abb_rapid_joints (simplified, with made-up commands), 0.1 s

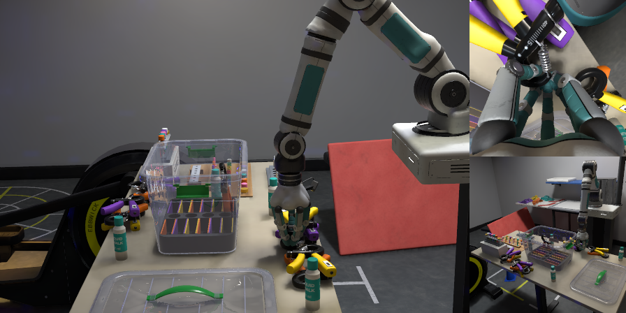R joints -9 36 126 1 17 -73, 458 68 43, 0 0 -100, 14 99 0, 17, tips 0 -28 147, 10 -4 149, 7 9 150, -6 8 151, -10 -4 152. Torso joints 691. Base. Camera 569 1751 718, 2 -97 -26, -100 -1 -3
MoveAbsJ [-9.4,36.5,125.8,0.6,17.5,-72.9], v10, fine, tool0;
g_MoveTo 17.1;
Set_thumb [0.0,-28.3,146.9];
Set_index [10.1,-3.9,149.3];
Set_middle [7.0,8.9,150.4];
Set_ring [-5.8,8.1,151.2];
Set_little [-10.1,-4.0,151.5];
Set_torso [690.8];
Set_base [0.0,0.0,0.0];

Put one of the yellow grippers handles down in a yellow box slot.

MoveAbsJ [-9.4,36.4,125.8,0.6,17.5,-72.9], v10, fine, tool0;
g_MoveTo 0.1;
Set_thumb [0.0,-22.8,145.4];
Set_index [3.2,-0.9,143.9];
Set_middle [1.5,1.4,144.0];
Set_ring [0.7,-1.3,146.1];
Set_little [0.6,0.0,145.2];
Set_base [-0.1,0.2,0.0];
